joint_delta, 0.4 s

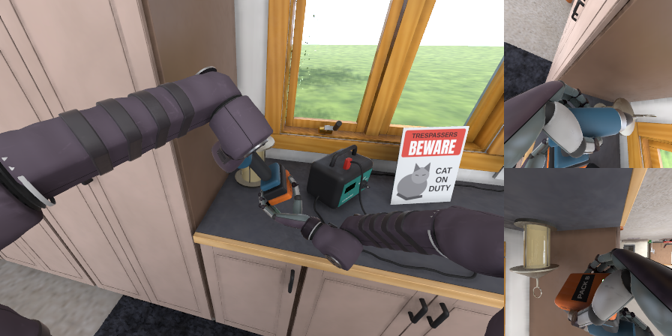R joints -17 24 -10 119 119 59 60, 593 63 204, 70 44 56, -5 81 -59, 69, tips 19 0 140, 22 85 141, 3 83 141, -13 82 136, -28 81 121. L joints -13 -6 17 99 121 -68 -9, 555 165 354, 92 -17 -34, 6 -81 58, 46, tips 14 -11 140, 20 -74 141, 3 -70 140, -13 -65 136, -27 -67 121. Torso joints 476. Camera 60 22 606, 82 20 -54, 24 -97 0

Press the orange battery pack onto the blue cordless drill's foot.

R499498500498496496505535t498481499i499522499m501521499r501519501l500528498 L500496499500502501496485t505467493i500522494m501512496r500503499l500500500
